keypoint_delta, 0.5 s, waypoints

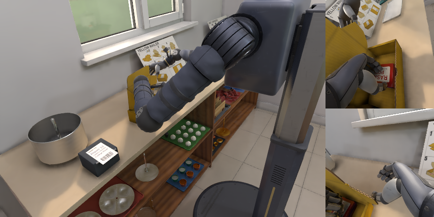R -122 511 1187, -43 70 -57, -84 -7 54, 43, tips 15 18 124, 21 76 125, 4 76 125, -12 76 122, -27 78 110. L -108 594 995, 0 100 0, -5 0 -100, 36, tips 15 -21 124, 21 -72 125, 5 -72 125, -12 -73 122, -28 -75 109. Base. Camera 1433, -4 52 85, 100 8 0

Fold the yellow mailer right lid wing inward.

R544508458488503505482489509t500500500i500499500m500499500r500500500l499500500 L500508499501499504500500495t500500500i500499500m499500500r500499500l500501500 B500500500
